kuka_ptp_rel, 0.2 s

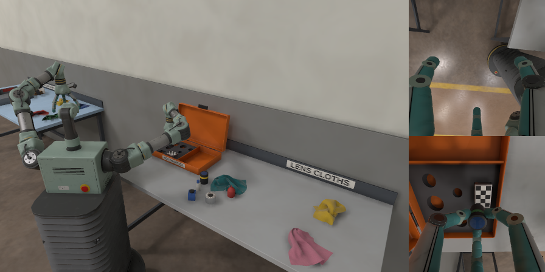R joints 111 56 -102 84 -119 119 53, 517 -406 125, 0 1 -100, -41 91 1, 28, tips 0 -21 146, 20 12 146, -19 11 146. L joints 142 29 -118 65 -104 140 -112, 493 251 375, 0 0 -100, 0 -100 0, 142, tips 0 82 147, 71 -41 147, -71 -41 147. Torso joints 246. Base. Camera -1145 -650 966, 90 1 -43, 1 -100 1

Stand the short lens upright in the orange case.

R: PTP_REL {A1 -0.65, A2 -2.96, A3 -2.03, A4 -13.40, A5 0.39, A6 -0.53, A7 -10.44}
R: GRIP(13.0)
